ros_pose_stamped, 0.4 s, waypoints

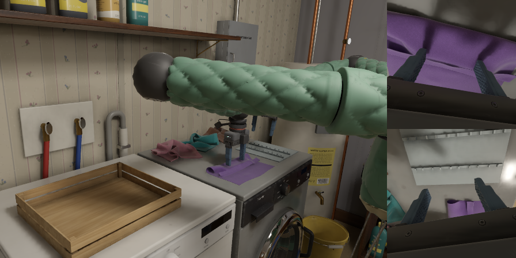R 649 -224 111, 8 0 -100, -98 -16 -8, 76. L 633 8 35, -1 0 -100, -2 -100 0, 83. Base. Camera 35 944 449, 64 -72 -26, -74 -67 4
right_pose: {position: {x: 0.6487, y: -0.2244, z: 0.1111}, orientation: {x: -0.759, y: 0.649, z: -0.030, w: 0.025}}
right_gripper: {position: 0.0756}
left_pose: {position: {x: 0.6334, y: 0.0083, z: 0.0352}, orientation: {x: 1.000, y: -0.012, z: -0.007, w: 0.000}}
left_gripper: {position: 0.0827}
base: {forward: 0.0000, left: 0.0000, turn_left: 0.000}

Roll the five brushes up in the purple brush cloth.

right_pose: {position: {x: 0.6211, y: -0.2170, z: 0.1071}, orientation: {x: -0.834, y: 0.544, z: -0.080, w: 0.050}}
left_pose: {position: {x: 0.6322, y: 0.0083, z: 0.0439}, orientation: {x: 1.000, y: -0.012, z: -0.024, w: -0.002}}
